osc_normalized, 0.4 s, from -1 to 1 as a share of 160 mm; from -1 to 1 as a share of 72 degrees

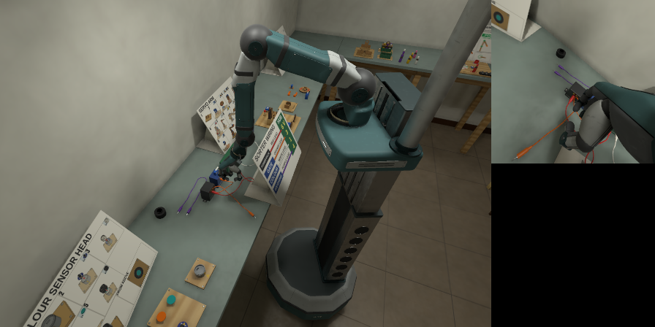R 468 -27 167, -23 23 -95, 88 -37 -31, 14, tips 17 26 106, 17 67 107, 6 44 74. Base. Camera 430 766 1043, -2 -72 -70, -100 3 0

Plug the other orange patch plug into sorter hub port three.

[-0.134, 0.222, -0.142, -0.172, -0.091, 0.484, 0.71, 0.000, 0.000, 0.000, 0.000, 0.000, 0.000, 0.000, 0.000, 0.000, 0.000, 0.000, 0.000]
